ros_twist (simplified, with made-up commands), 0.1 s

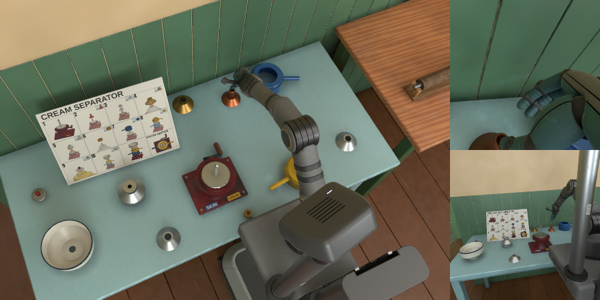R 665 -30 845, 24 27 -93, 73 -68 0, 36, tips 13 15 104, 18 64 105, 4 64 105. Base. Camera -134 460 2266, 36 -22 -91, -42 -91 5

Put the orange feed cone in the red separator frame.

twist: {linear: {x: 0.019, y: 0.010, z: -0.087}, angular: {x: -0.01, y: -0.06, z: 0.00}}
gripper: {position: 0.036}
thumb: {thumb_x: 0.000, thumb_y: 0.000, thumb_z: 0.000}
index: {index_x: 0.000, index_y: 0.000, index_z: 0.000}
middle: {middle_x: 0.000, middle_y: 0.000, middle_z: 0.000}
cmd_vel: {linear: {x: 0.000, y: 0.000}, angular: {z: 0.00}}
